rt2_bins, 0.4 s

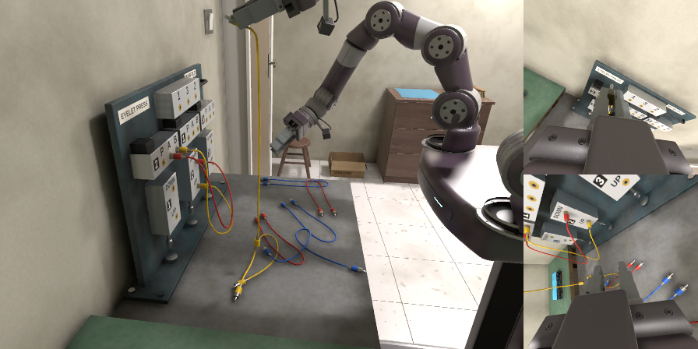R 532 -233 211, 64 50 -59, -1 -76 -65, 26. L 560 114 582, 91 9 -41, 21 -95 25, 12. Base. Camera 430 777 592, 13 -90 -42, -99 -14 0

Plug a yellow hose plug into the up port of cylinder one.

0 128 128 128 128 128 128 184 128 128 128 128 128 128 254 128 128 128
